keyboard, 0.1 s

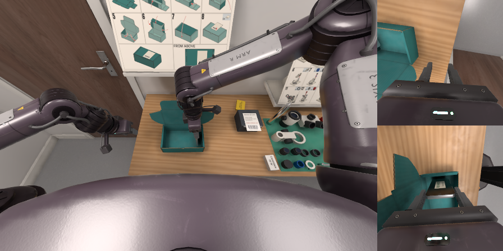R 37 516 280, 14 99 1, 1 0 -100, 71. L -268 521 261, 13 96 26, -99 14 -1, 39. Base. Head 0 60. Camera 667, 0 87 50, 100 0 0

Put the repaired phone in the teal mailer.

R> f3 x10
